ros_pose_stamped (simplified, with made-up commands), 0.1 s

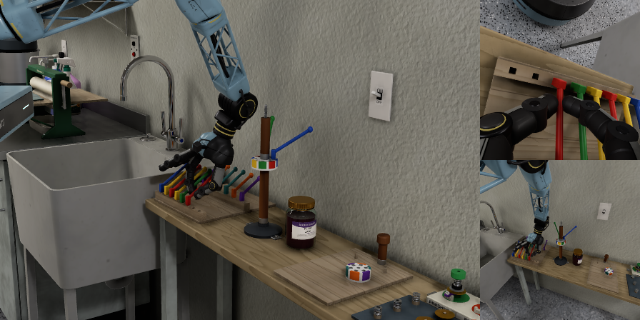R 586 313 71, -41 7 -91, -67 66 35, 1, tips 0 -14 175, 30 116 165, 0 11 177, -30 126 156. Camera 579 -1423 612, 7 96 -25, 100 -7 1
pose: {position: {x: 0.5856, y: 0.3127, z: 0.0714}, orientation: {x: 0.396, y: -0.893, z: -0.117, w: 0.178}}
gripper: {position: 0.0013}
thumb: {thumb_x: 0.0000, thumb_y: -0.0136, thumb_z: 0.1749}
index: {index_x: 0.0303, index_y: 0.1158, index_z: 0.1645}
middle: {middle_x: 0.0000, middle_y: 0.0110, middle_z: 0.1772}
ring: {ring_x: -0.0303, ring_y: 0.1258, ring_z: 0.1556}

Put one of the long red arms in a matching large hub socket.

pose: {position: {x: 0.5858, y: 0.3129, z: 0.0717}, orientation: {x: 0.396, y: -0.893, z: -0.116, w: 0.177}}
gripper: {position: 0.0000}
thumb: {thumb_x: 0.0000, thumb_y: 0.0097, thumb_z: 0.1629}
index: {index_x: 0.0303, index_y: 0.1186, index_z: 0.1624}
middle: {middle_x: 0.0000, middle_y: -0.0255, middle_z: 0.1553}
ring: {ring_x: -0.0303, ring_y: 0.1257, ring_z: 0.1559}
